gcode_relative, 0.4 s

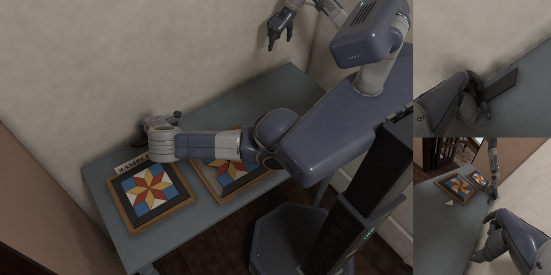R 534 -169 273, 0 0 -100, -5 100 0, 53, tips 15 0 124, 15 93 126, 6 43 74, -10 40 66, -22 39 60. L 610 395 3, 1 -1 -100, -100 -1 -1, 14, tips 17 -25 106, 18 -65 106, 6 -44 71, -10 -40 63, -21 -39 57. Base. Camera -274 571 1133, 54 -25 -81, -51 -86 -8

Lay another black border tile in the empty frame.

T1 G91 G1 X0.0 Y0.0 Z0.0 A0.0 B0.0 C0.0 S52.6
T2 G91 G1 X0.0 Y0.8 Z3.7 A0.0 B0.0 C0.0 S0.0
T2 M100 (thumb) 0.9 -0.5 0.3
T2 M100 (middle) 0.0 -0.1 -4.0
T2 M100 (ring) 0.1 0.0 -3.7
T2 M100 (little) -0.4 0.2 -1.6
